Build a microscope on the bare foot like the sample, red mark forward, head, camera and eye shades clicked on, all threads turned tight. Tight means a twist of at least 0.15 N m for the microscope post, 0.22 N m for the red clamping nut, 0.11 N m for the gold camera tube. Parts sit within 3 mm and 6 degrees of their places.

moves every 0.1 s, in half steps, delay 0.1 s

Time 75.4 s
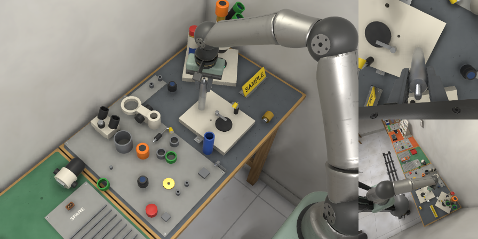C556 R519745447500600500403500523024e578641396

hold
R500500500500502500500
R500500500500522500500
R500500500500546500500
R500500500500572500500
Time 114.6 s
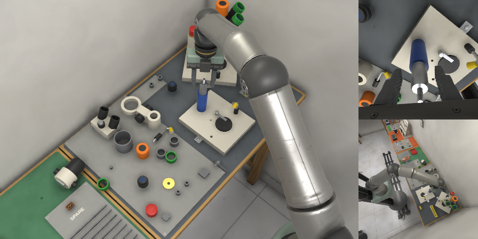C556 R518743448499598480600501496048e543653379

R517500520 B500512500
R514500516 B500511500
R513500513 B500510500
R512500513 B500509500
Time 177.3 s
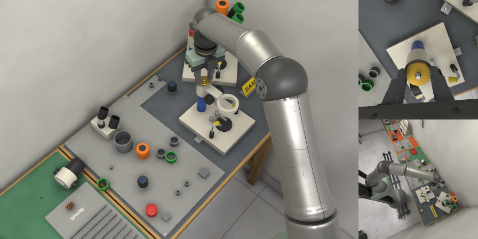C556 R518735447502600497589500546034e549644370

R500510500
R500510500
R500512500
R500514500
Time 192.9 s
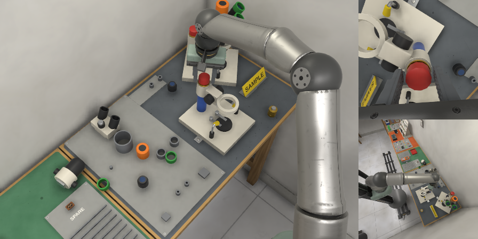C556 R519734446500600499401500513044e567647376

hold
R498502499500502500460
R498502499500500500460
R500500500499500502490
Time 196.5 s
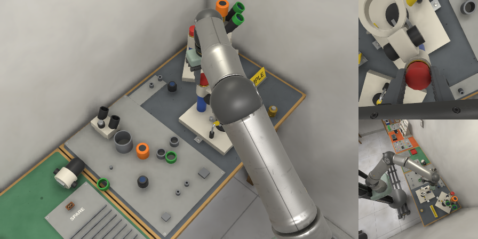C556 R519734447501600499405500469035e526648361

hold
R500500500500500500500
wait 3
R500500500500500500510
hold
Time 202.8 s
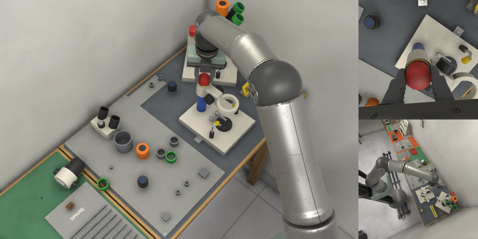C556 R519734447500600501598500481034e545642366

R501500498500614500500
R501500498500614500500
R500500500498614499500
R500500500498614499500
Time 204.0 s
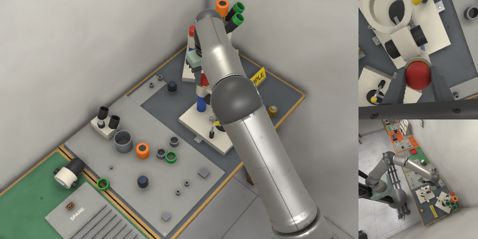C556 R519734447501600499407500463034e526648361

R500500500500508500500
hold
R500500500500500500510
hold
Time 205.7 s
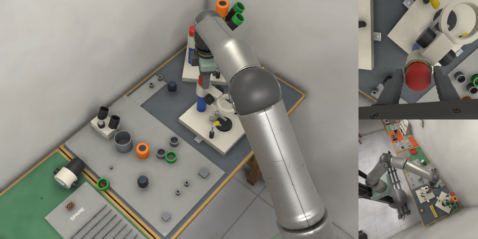C556 R519735447501600500520500402044e535644363

R499500502500386500500
R499502502500386500500
R500500500499388502500
R500498500499388502500
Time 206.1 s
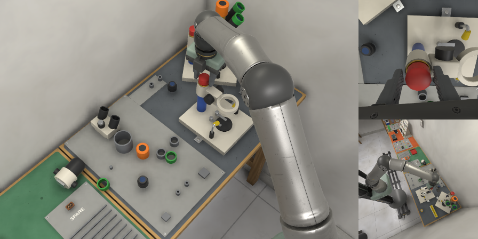C556 R519735447501600501588500452044e541643365

R500500500500386500500
R500500500500386500500
R500500500500388500500
R500500500500388500500
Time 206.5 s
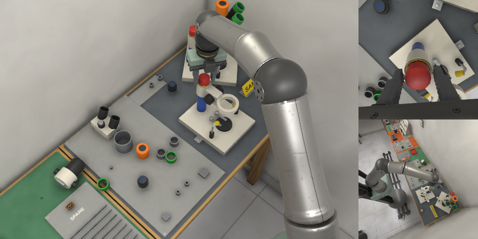C556 R519734447500600501594500535044e547642367

R498500499500386500500e536502514
R500500500500386500500
R502500501500386500500
R500500500500386500500
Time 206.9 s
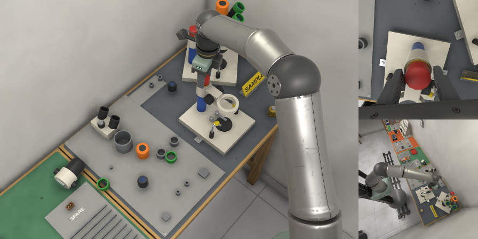C556 R519734447499600500534500594044e554642370

R500500500500386500500
R500500500500386500500
R500500500500388500500
R501500498500388500500
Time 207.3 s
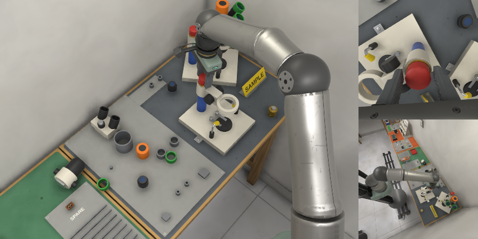C556 R519734447499600500451500587044e560644373

R501500498499386502500
R500502500499386502500
R500502500500418500500
R498500499500464500500
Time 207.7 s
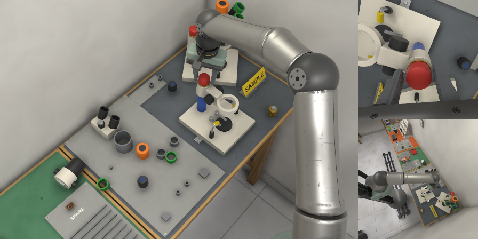C556 R519734447499600499402500522044e566646376

R498500499500492500500
hold
R500500500500500500460
R500500500500500500460
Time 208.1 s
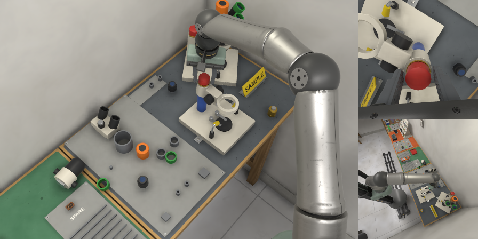C556 R518734447500600499401500514044e567647376

R502500501500500500461
hold
hold
R500500500500518500500
R500500500500544500500
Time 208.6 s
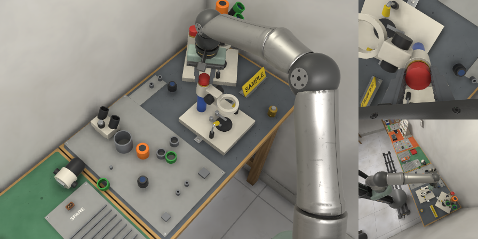C556 R519734447500600499401500515035e567647376

R500500500500572500500
R500500500500594500500
R500500500500608500500
R500500500500614500500
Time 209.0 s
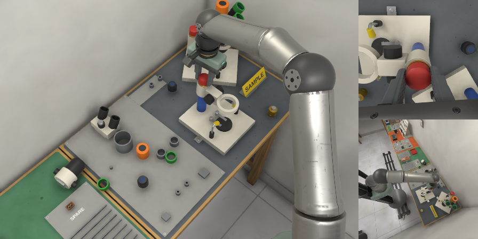C556 R518734447499600499427500568035e563645374

R500500500500614500500
R500500500500614500500
R500500500498614499500
R500500500498614499500
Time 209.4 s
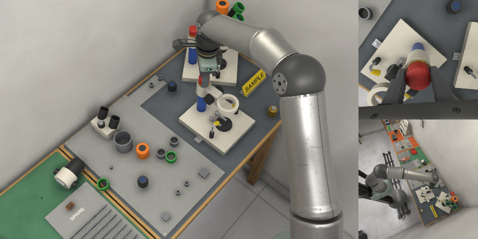C556 R518734447499600500504500600035e557643371

R500500500500614500500
R500500500498614499500e478498491
R500500500498612499500
R500500500500612500500
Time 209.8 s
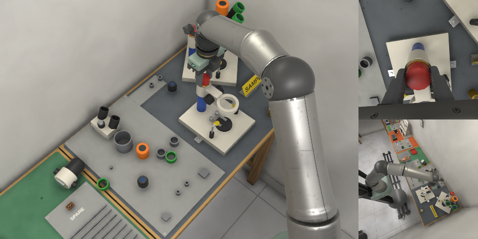C556 R518735447499600501579500561035e551642369

R500500500500614500500
R500500500500614500500
R500500500500612500500
R500500500500612500500
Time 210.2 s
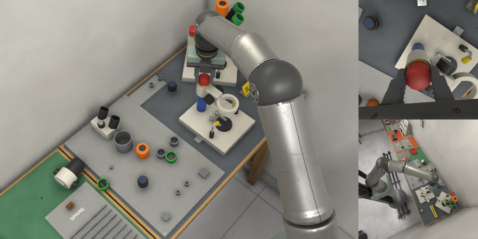C556 R519735447500600501598500480035e545642366

R500500500500614500500
R500500500500614500500
R500500500500614500500
R500500500500614500500
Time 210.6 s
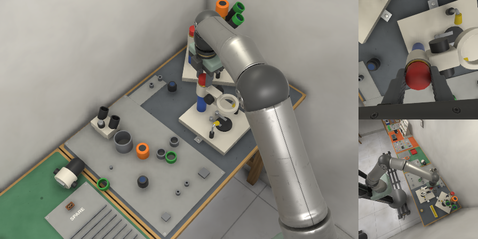C556 R519735447501600500549500413035e538643365

R500500500500614500500
R500500500500614500500
R500500500500614500500
R500500500500614500500
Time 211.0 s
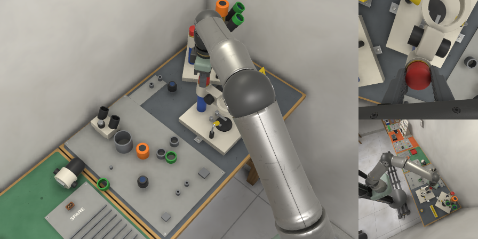C556 R519735447501600500465500406035e532645363

R500500500500614500500
R500500500500612500500
R500500500500584500500
R500500500500538500500
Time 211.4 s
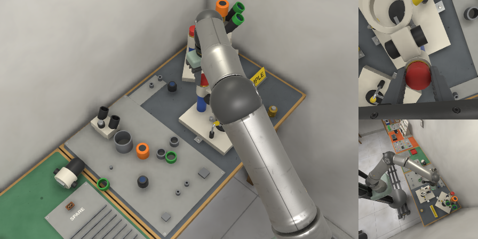C556 R519735447500600499407500463035e526648361

hold
hold
R500500500500500500510
hold
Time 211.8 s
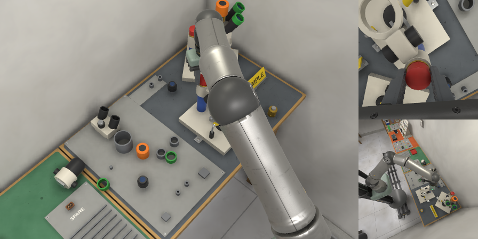C556 R519735447500600499404500471035e525649361

hold
hold
R500500500500492500500
R500500500500470500500
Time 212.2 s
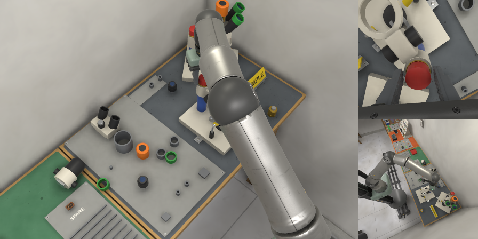C556 R518735447500600499405500470045e525649361

R500500500500444500500
R500500500500416500500
R500500500500396500500
R502500501500388500500
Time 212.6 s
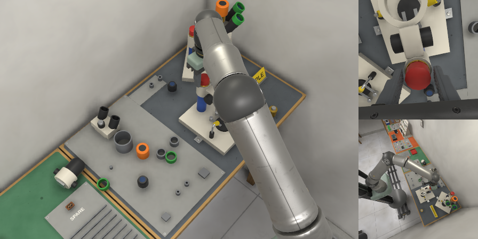C556 R518735447501600499431500428045e527647362

R500500500500386500500
R500500500500388500500
R500500500500386500500
R500500500500386500500
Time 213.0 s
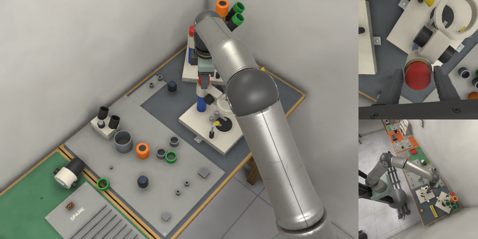C556 R519735447501600500509500400045e533645363

R500498500499388502500
R500500500500388500500
R499500502500386500500e534496513
R498500499500386500500
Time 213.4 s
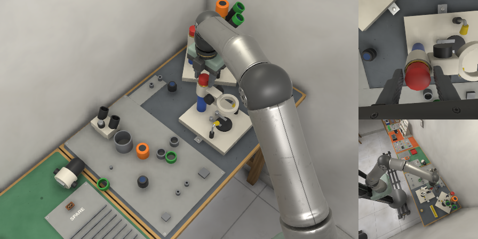C556 R519735447501600501582500442045e540643365

R502500501500388500500
R500500500500386500500
R500500500500386500500
R500500500500388500500
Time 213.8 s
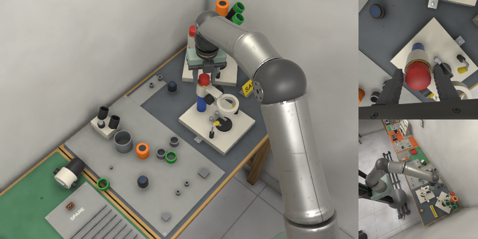C556 R519735447500600501597500525045e547642367

R498500499500388500500
R500500500500386500500
R500500500500386500500
R500500500500386500500
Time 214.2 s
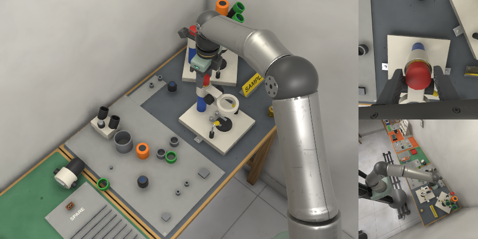C556 R519735447499600501544500590045e553642369

R500500500500386500500
R500500500500388500500
R500502500500388500500
R500500500500386500500
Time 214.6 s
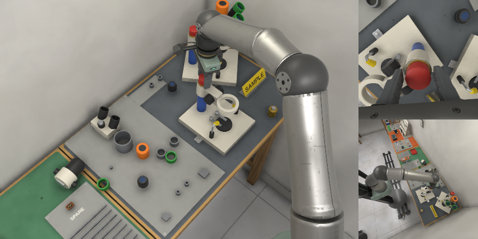C556 R518735447499600500461500592045e559644372

R500500500500386500500
R501500498500386500500e530514515
R501502498500398500500
R500500500500440500500
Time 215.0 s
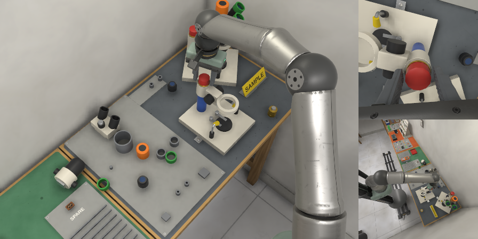C556 R519735447500600499405500531045e565646375

hold
R500500500500498500500
hold
R500500500500500500460
R500500500500500500460
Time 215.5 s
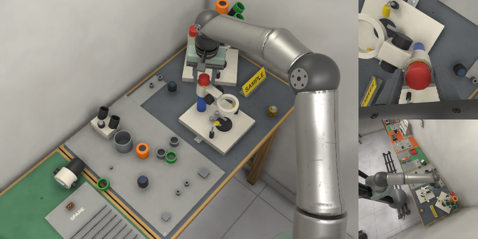C556 R519735447500600499401500514045e567647376

R500500500500500500464
hold
R500500500500508500500
R500500500500530500500
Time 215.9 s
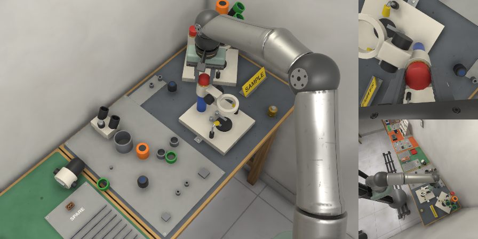C556 R519735447500600499401500514034e567647376

R500500500500556500500
R500500500500586500500
R500500500500606500500
R500500500500614500500
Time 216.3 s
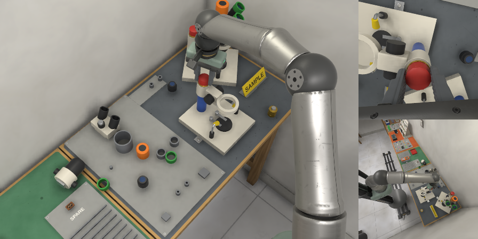C556 R519735447500600499415500552034e564646375

R500500500500616500500
R500500500500616500500
R500500500500616500500
R500500500500616500500
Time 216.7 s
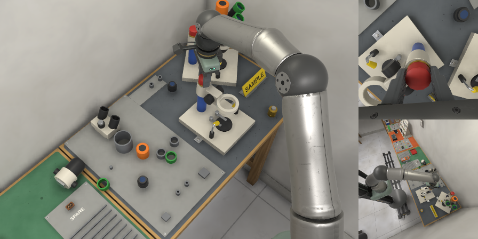C556 R518735447499600500485500599034e558644372

R500500500500614500500
R500500500500614500500
R500500500500616500500
R500500500498616499500
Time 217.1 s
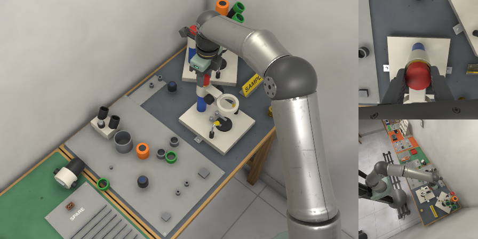C556 R518735447499600501566500575034e552642369

R500500500498614499500
R500500500500614500500
R500500500500616500500
R500500500498616499500e476504494
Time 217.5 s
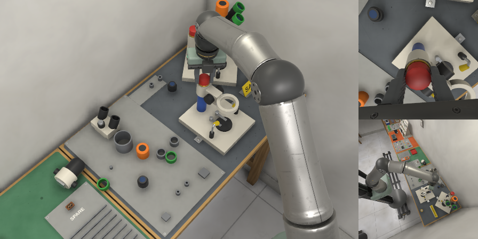C556 R519735447500600501600500497034e545642366

R500500500498616499500
R501500498500616500500
R500500500500616500500
R500500500498616499500
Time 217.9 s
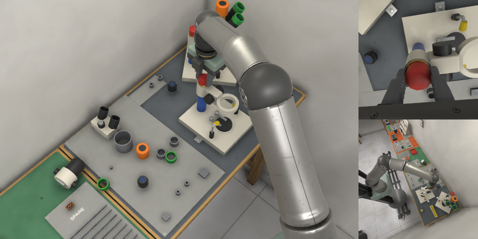C556 R519735447500600501562500421034e539643365

R500500500498616499500
R500500500498616499500
R500500500498616499500
R500500500498616499500
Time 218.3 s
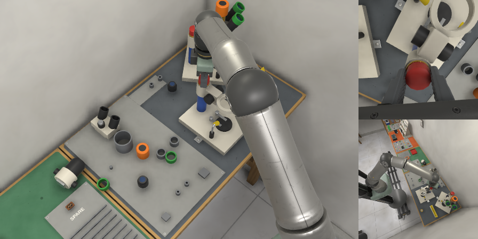C556 R519735447501600500479500402034e533645363

R500500500498612499500
R500500500500592500500
R500500500500572500500
R500500500500552500500
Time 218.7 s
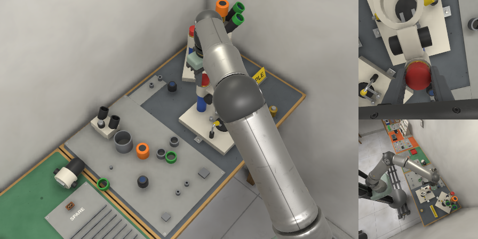C556 R519735447501600499416500445034e527648362

R500500500500534500500
R500500500500518500500
hold
hold
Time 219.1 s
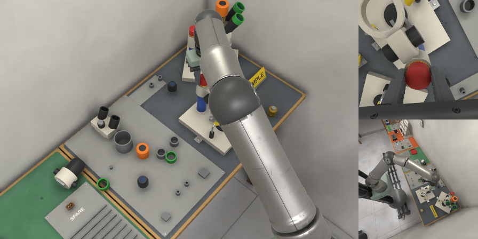C556 R518735447500600499405500468035e525649361

R501500498500504500540
R501500498500504500540
R500500500500504500540
R500500500500502500521
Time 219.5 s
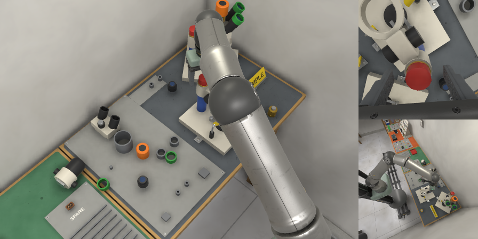C556 R519735446500600499405500469077e525648361

hold
hold
R499494502
R499474502
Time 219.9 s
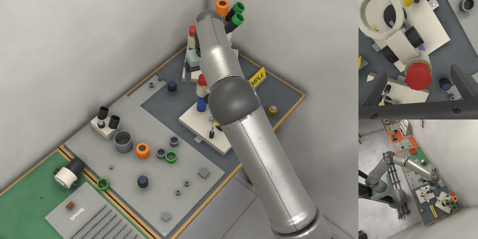C556 R519735446500600499405500470094e525648361

R496456496501498498500
R471454474500484491500
R443464453502470483500
R420484437503460477500
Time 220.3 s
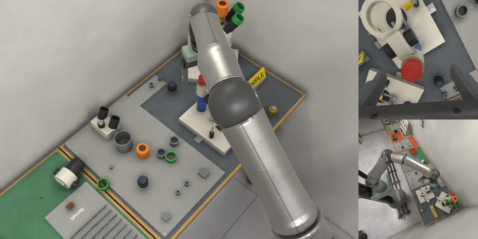C556 R514726443505600500408504462094e525646358

R411498428502454474500
R406508425501452471500
R406508425503452472500
R406508425503452472500
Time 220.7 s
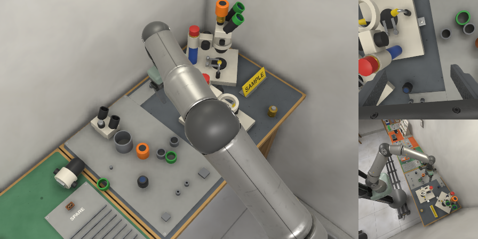C556 R495726428523597506429522433094e514644344

R407506426503452472500
R407510428503452472500
R405516427503452472500
R406522430503452472500
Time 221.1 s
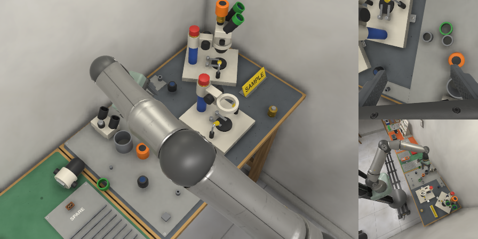C556 R474728411539590520464535414094e502648330

R406526432503450472500
R406534432503452472500
R406540432503452472500
R408544433503452472500
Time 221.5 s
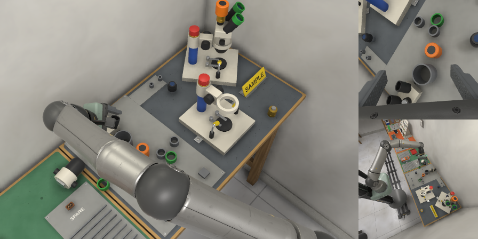C556 R453734396546580538505540409094e492658319

R410546434502452474500
R407548435502452474500
R406548437503452472500
R407548435503452472500
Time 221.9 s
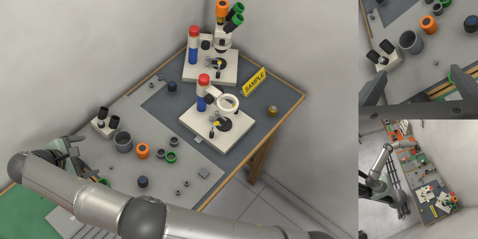C556 R432744382544570556546536419094e483673309

R409546436502452474500
R414542440503456477500
R428540452503464481500
R456534480502476487500
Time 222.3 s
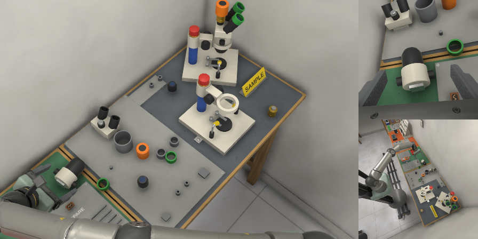C556 R413754369535561572577526441094e477693304

R482526504501486494500
R495514509
hold
R500500500500500500500
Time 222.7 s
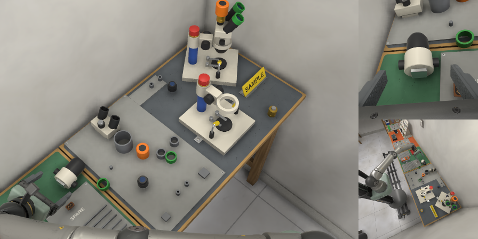C556 R409759368531559575583522449094e476702305

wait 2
R503518513500502500500
R507538526501504498500
R513548540
R517544547501502498500
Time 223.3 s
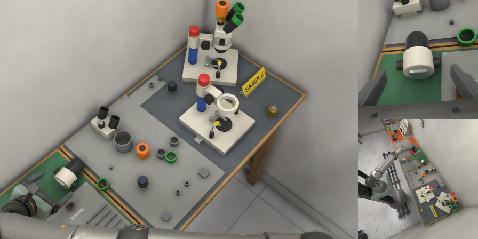C556 R410763371532558575582522447094e476707308

R514532539
R509522527
R505510512
hold
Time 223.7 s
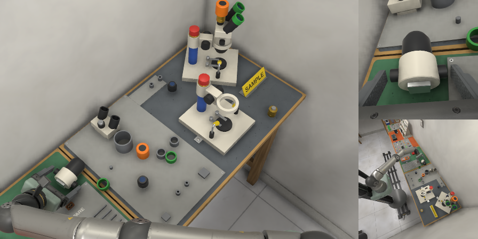C556 R413770379534558574582521447094e477712312

hold
R500500500499500502460
R500500500500500500460
R500500500500500500460
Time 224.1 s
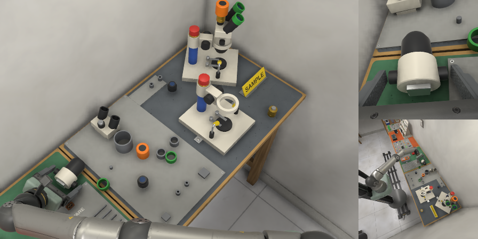C556 R413771379533558574582522447086e477711312

R500500500500500500490
R500496500500500500490
R502480501500498500490
R507458504498498499500
